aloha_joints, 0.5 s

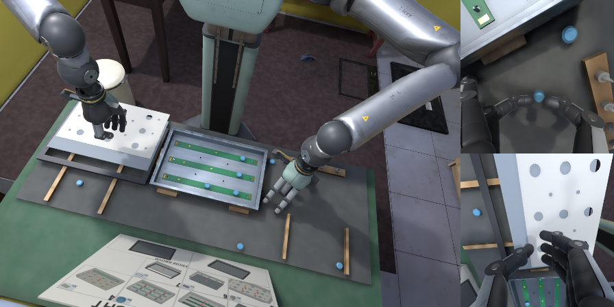R joints 109 48 -121 120 -69 2 -20, 450 -242 947, 1 0 -100, -100 0 -1, 10, tips 0 -15 145, 23 13 146, 0 13 146, -23 13 146. L joints 91 58 -115 112 -67 -9 113, 445 313 854, 0 1 -100, -87 50 0, 11, tips 0 18 129, 23 -97 134, 0 -12 130, -23 -96 134. Torso joints 771. Base. Camera 791 114 1608, -48 -1 -88, -21 97 11
[1.587, 1.004, -2.010, 1.949, -1.170, -0.155, 1.966, 0.09, 0.000, 0.018, 0.129, 0.023, -0.097, 0.134, 0.000, -0.012, 0.130, -0.023, -0.096, 0.134, 1.907, 0.833, -2.116, 2.098, -1.201, 0.043, -0.353, 0.08, 0.000, -0.015, 0.145, 0.023, 0.013, 0.146, 0.000, 0.013, 0.146, -0.023, 0.013, 0.146, 0.771, 0.000, 0.000, 0.000]

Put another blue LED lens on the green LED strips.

[1.714, 1.009, -1.996, 2.032, -1.267, -0.074, 2.045, 0.00, 0.000, 0.014, 0.127, 0.023, -0.089, 0.139, 0.000, -0.007, 0.128, -0.023, -0.090, 0.139, 1.912, 0.835, -2.115, 2.100, -1.204, 0.047, -0.353, 0.08, 0.000, -0.015, 0.145, 0.023, 0.014, 0.146, 0.000, 0.014, 0.146, -0.023, 0.014, 0.147, 0.768, 0.000, 0.000, 0.000]
